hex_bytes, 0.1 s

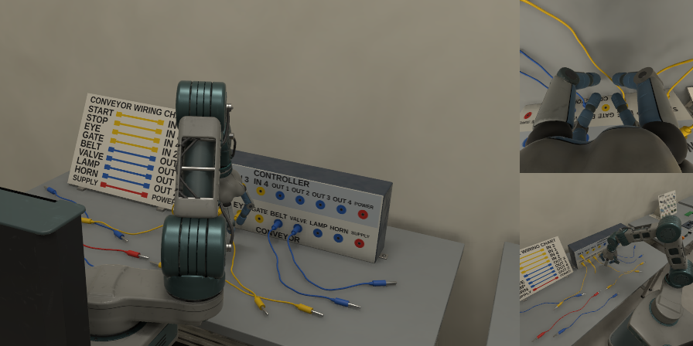R -47 729 1421, 15 96 22, -19 -19 96, 35, tips 0 -27 158, 27 0 157, 0 27 157, -27 0 158. Base. Camera 1625, 2 38 92, 100 -5 0

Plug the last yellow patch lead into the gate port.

7506EE7FB87E7FF998C93800800800800800800800800800800800800800800800
